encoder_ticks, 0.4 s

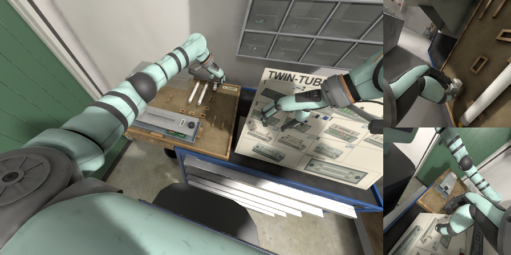R joints 107 81 -92 126 140 -53 -15, 359 -126 1144, 0 0 -100, 10 100 0, 32, tips 12 17 104, 20 62 105, 5 62 105. L joints 77 25 -43 39 115 -83 -52, 649 83 1022, 24 0 -97, 0 100 0, 9, tips 13 -28 104, 20 -50 105, 5 -50 105. Torso joints 312. Base. Head 18 52. Camera 96 22 1430, 53 19 -82, 31 -95 -2
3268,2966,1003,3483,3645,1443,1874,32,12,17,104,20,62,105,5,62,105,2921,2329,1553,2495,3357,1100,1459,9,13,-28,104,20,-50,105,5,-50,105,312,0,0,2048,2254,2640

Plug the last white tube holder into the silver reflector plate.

3269,2966,1003,3484,3644,1444,1875,33,13,17,104,20,62,105,5,61,105,2880,2488,1531,2822,3389,1083,1661,0,14,-43,99,19,-43,102,5,-42,101,312,0,0,2048,2253,2640
